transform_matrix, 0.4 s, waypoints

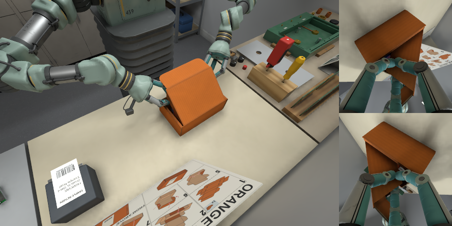R 488 -107 99, 43 64 -64, -90 32 -28, 5, tips 0 -7 144, 5 5 144, -15 7 148. L 489 108 101, 44 -63 -64, 90 33 28, 4, tips 0 5 146, 3 -5 146, -17 -8 148. Base. Camera 800 -301 578, -46 30 -84, 55 84 1
right matrix: -0.025 -0.903 0.429 0.488 -0.695 0.325 0.642 -0.107 -0.719 -0.282 -0.635 0.099; gripper: 0.005; thumb: 0.000 -0.007 0.144; index: 0.005 0.005 0.144; middle: -0.015 0.007 0.148
left matrix: -0.033 0.899 0.436 0.489 0.698 0.333 -0.634 0.108 -0.716 0.283 -0.638 0.101; gripper: 0.004; thumb: 0.000 0.005 0.146; index: 0.003 -0.005 0.146; middle: -0.017 -0.008 0.148
base: 0.000 0.000 0.000

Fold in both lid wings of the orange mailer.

right matrix: -0.035 -0.905 0.423 0.460 -0.690 0.328 0.645 -0.121 -0.723 -0.270 -0.636 0.103; gripper: 0.027; thumb: 0.000 -0.026 0.147; index: 0.019 0.011 0.147; middle: -0.020 0.012 0.146
left matrix: -0.043 0.903 0.428 0.489 0.692 0.336 -0.639 0.107 -0.721 0.269 -0.639 0.099; gripper: 0.000; thumb: 0.000 -0.002 0.142; index: -0.007 0.003 0.139; middle: -0.002 -0.001 0.141
base: 0.000 0.000 -0.001
